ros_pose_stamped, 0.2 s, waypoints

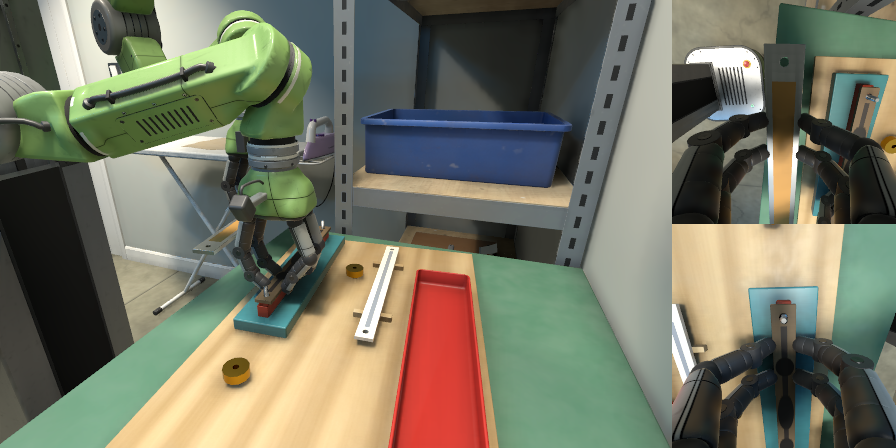R 443 -111 52, 0 0 -100, -100 8 0, 14, tips 18 -15 144, 18 16 145, -18 16 145, -18 -15 145. L 354 46 91, 0 0 -100, 100 -7 0, 24, tips 18 19 145, 18 -21 146, -18 -21 146, -18 19 145. Base. Camera 598 -518 297, -18 91 -37, 98 19 -1
right_pose: {position: {x: 0.4429, y: -0.1106, z: 0.0523}, orientation: {x: 0.678, y: -0.735, z: -0.001, w: 0.000}}
right_gripper: {position: 0.0144}
right_thumb: {thumb_x: 0.0184, thumb_y: -0.0146, thumb_z: 0.1442}
right_index: {index_x: 0.0184, index_y: 0.0158, index_z: 0.1453}
right_middle: {middle_x: -0.0184, middle_y: 0.0158, middle_z: 0.1450}
right_ring: {ring_x: -0.0184, ring_y: -0.0147, ring_z: 0.1449}
left_pose: {position: {x: 0.3541, y: 0.0459, z: 0.0910}, orientation: {x: 0.732, y: 0.681, z: -0.001, w: 0.002}}
left_gripper: {position: 0.0243}
left_thumb: {thumb_x: 0.0183, thumb_y: 0.0191, thumb_z: 0.1450}
left_index: {index_x: 0.0184, index_y: -0.0212, index_z: 0.1456}
left_middle: {middle_x: -0.0184, middle_y: -0.0210, middle_z: 0.1456}
left_ring: {ring_x: -0.0184, ring_y: 0.0195, ring_z: 0.1452}
base: {forward: 0.0000, left: 0.0000, turn_left: 0.000}

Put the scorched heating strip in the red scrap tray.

right_pose: {position: {x: 0.4429, y: -0.1108, z: 0.0547}, orientation: {x: 0.678, y: -0.735, z: -0.002, w: 0.000}}
right_gripper: {position: 0.0003}
right_thumb: {thumb_x: 0.0186, thumb_y: 0.0229, thumb_z: 0.1167}
right_index: {index_x: 0.0184, index_y: -0.0369, index_z: 0.0981}
right_middle: {middle_x: -0.0184, middle_y: -0.0368, middle_z: 0.0988}
right_ring: {ring_x: -0.0184, ring_y: 0.0369, ring_z: 0.0991}
left_pose: {position: {x: 0.3540, y: 0.0459, z: 0.0913}, orientation: {x: 0.732, y: 0.681, z: -0.001, w: 0.002}}
left_gripper: {position: 0.0099}
left_thumb: {thumb_x: 0.0183, thumb_y: -0.0212, thumb_z: 0.1172}
left_index: {index_x: 0.0184, index_y: 0.0349, index_z: 0.0996}
left_middle: {middle_x: -0.0184, middle_y: 0.0351, middle_z: 0.0996}
left_ring: {ring_x: -0.0184, ring_y: -0.0341, ring_z: 0.1011}
base: {forward: 0.0000, left: -0.0001, turn_left: 0.000}
